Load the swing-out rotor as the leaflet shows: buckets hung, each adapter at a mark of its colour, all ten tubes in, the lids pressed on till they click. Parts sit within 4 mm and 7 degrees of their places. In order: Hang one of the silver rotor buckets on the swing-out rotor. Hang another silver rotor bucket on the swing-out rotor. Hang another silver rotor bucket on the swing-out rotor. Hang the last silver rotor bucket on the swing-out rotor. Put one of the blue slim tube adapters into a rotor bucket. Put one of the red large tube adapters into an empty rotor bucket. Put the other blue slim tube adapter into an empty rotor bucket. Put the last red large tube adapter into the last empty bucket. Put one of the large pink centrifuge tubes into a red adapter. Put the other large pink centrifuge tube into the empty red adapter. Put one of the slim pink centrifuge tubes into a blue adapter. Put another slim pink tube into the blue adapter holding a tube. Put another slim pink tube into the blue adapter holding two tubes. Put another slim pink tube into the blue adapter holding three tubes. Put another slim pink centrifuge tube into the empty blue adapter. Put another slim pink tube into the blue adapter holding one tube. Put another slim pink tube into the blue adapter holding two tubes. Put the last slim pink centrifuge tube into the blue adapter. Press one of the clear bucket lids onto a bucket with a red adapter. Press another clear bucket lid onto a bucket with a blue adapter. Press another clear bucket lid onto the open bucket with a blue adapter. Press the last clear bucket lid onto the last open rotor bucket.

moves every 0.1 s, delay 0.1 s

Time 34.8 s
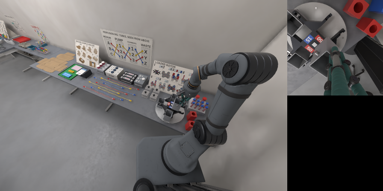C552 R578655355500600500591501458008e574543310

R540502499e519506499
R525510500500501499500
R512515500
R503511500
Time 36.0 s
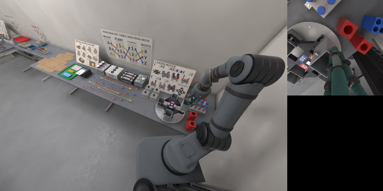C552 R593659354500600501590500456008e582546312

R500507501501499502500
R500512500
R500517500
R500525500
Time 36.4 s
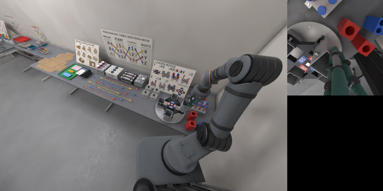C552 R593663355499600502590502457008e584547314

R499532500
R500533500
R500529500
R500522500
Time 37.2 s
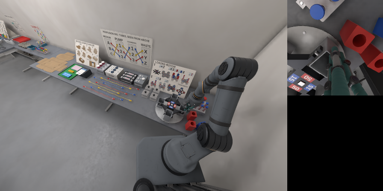C552 R593683355499600502590502457008e587557327

hold
hold
hold
hold
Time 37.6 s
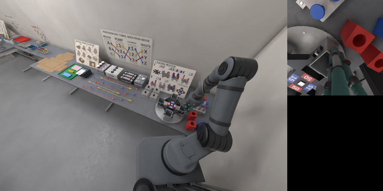C552 R593683355499600502590502457008e587557328

hold
hold
hold
hold
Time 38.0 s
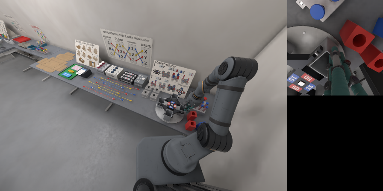C552 R593683355499600502590502457008e587557327

hold
hold
hold
hold
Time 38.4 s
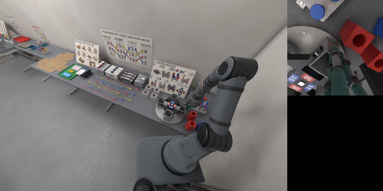C552 R593683355499600502590502457008e587557327

R499500500500500500517
hold
hold
hold
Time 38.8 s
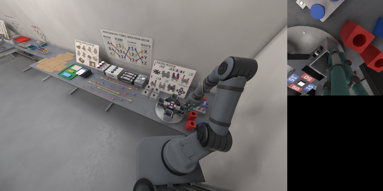C552 R593683355499600502590501457016e587557328

hold
hold
R500498500
R500490500
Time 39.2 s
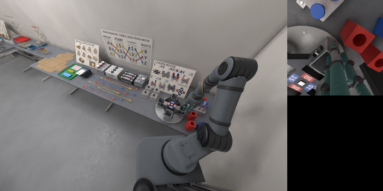C552 R593683355499600502590502457025e587557328

R501480500
R502468498
R503460495
R509466487
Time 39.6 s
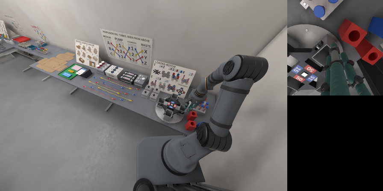C552 R593672354499600502590502457025e586552321

R516478478499500499540
R523494469499500499540
R528504462499500499540
R530509459499500499540
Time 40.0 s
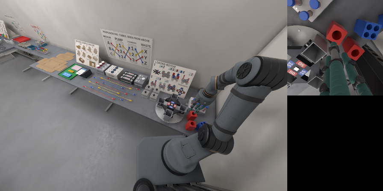C552 R601665344500600502590500457034e587546309

R529510459499500498533
R529511459498500498500
R529510460
R530510459499499498500e519503478
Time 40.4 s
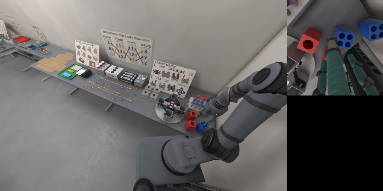C552 R614669326502600500590498457069e594546300

R530510459499499498500e519505477
R528510460499500498500
R526509464499500498500
R521507472
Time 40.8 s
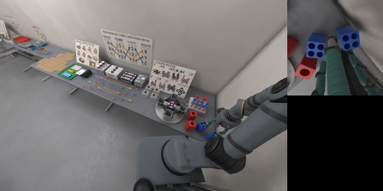C552 R626673309505600499591496458071e603548291

R515505480499500499500
R508502490
hold
hold
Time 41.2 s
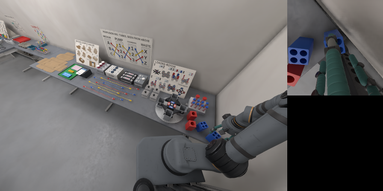C552 R632675301506600499591494458071e607549286

hold
hold
hold
hold
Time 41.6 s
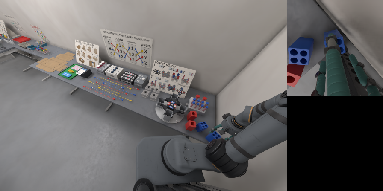C552 R632675302506600498591494458071e607549286

hold
hold
hold
R500501499
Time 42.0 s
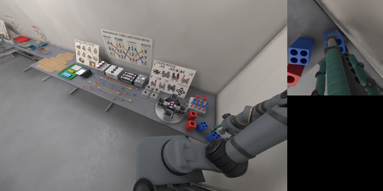C552 R632675302506600498591494458071e607549286

R502507498499500498500
R503513498498500497500
R502515500
R501513500500500499480
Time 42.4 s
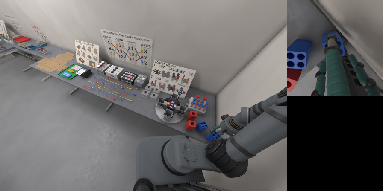C552 R632679301508600496590491458071e609550288

R500509500
R500504500
hold
hold
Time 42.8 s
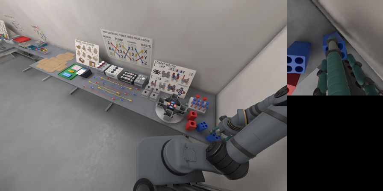C552 R633682301509600497590491458060e611553290

R500491500
R500479500
R500467500
R499460501
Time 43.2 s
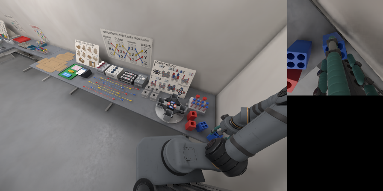C552 R632676301509600497590491458059e608550288

R497458505
R493460511
R486466522499497500500
R479474532499494500500
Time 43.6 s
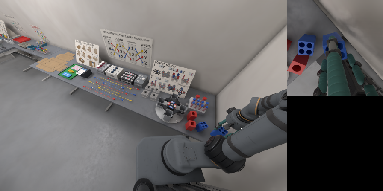C552 R630659304509600497590491458059e596542281

R475485539499493500500
R473494543500493500500
R472498544500492500500
R471499543501492501500
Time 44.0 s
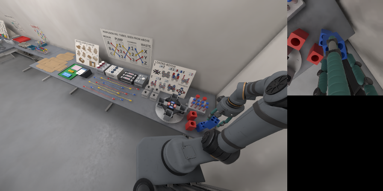C552 R619653321510599497594490468059e588541286

R471500544501493501500e495503525
R472500543500494500500
R472500543500493500500
R471500544501493501500
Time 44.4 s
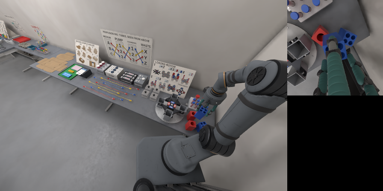C552 R607653340509600497597490478059e585542298

R471499544501493501500
R472499543501493500500
R472500543501493500500
R471500544501493500500
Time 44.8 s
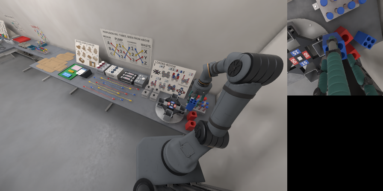C552 R594653359509600498599491489059e580544312

R471499545501493500500
R472499544501493500500
R472500542500493500500
R474500540500493500500
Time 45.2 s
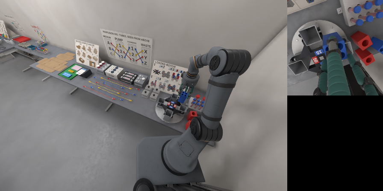C552 R582653378509600499600491499059e573549326

R479500532501495500500
R486499522502496500500
R494499510
hold
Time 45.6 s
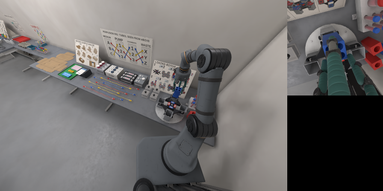C552 R574653390509600500599491507059e567553337

hold
hold
hold
hold
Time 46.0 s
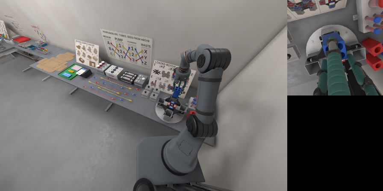C552 R574653390509600501599491507059e567553337

hold
R499502500
R499506499
R499512499
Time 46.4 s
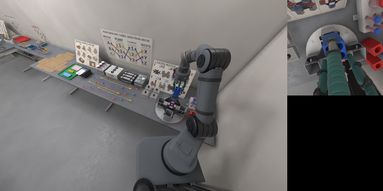C552 R574654390509600501599491507059e567553337

R499517500500500501500
R500525500
R500532500
R500532500
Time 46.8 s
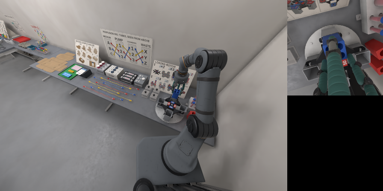C552 R574663390508600501599492507059e567556340

R500528500
R500522499
R500514500
R500507500e502506501
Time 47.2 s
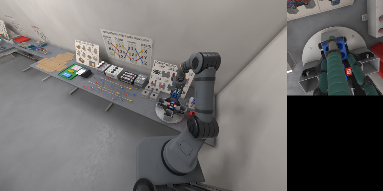C552 R573674390508600501599492507059e567561346

hold
hold
hold
hold
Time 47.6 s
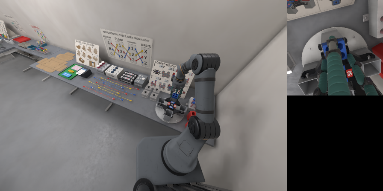C552 R573675390508600501599492507059e568563346

hold
hold
hold
hold
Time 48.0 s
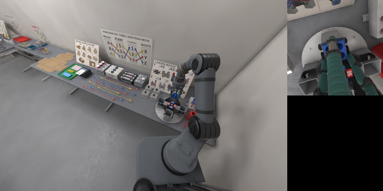C552 R573675390508600501599492507059e568563346

R500500500500500500512
hold
hold
hold
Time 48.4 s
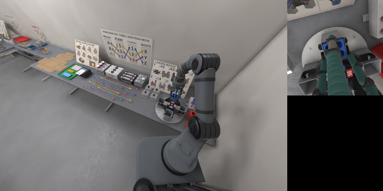C552 R573675390508600501599492507068e568563346

hold
hold
R500495499
R501486497
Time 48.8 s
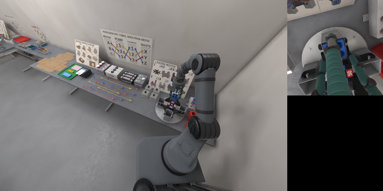C552 R573675390508600501599492507072e568563346

R506481491500499500500
R513483483500497501500
R520490473499494502500
R526499464499493502500
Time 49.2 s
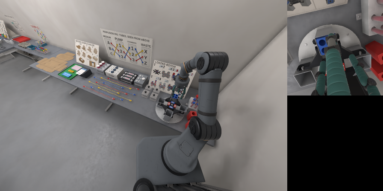C552 R577668385507600501599493510071e570558340

R528506459499492502500
R528508458499492502500
R529507459499492503500
R529507459499492503500
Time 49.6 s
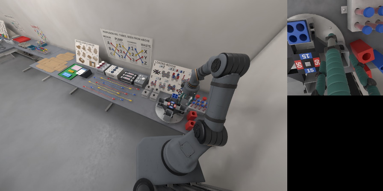C552 R589671368505600501597495522071e579554329

R529507459499492502500
R528507460499492502500
R523506466499494502500
R517505475499496501500
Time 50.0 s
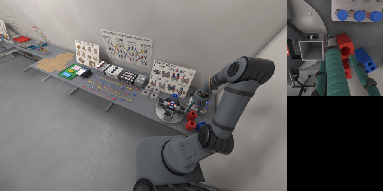C552 R601674351501600501594499533071e589552319

R510503485499497501500
R504501494
hold
hold
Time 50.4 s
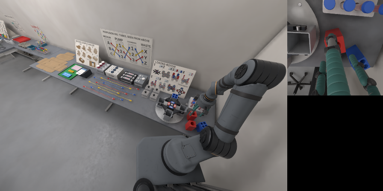C552 R605675345499600501593500537071e593552315

hold
hold
hold
hold
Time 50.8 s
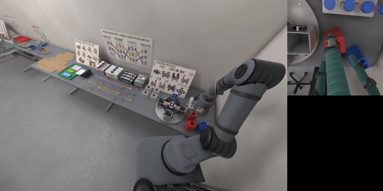C552 R605675345500600500593500537071e593552315

hold
hold
R502507501501500499500
R503513501
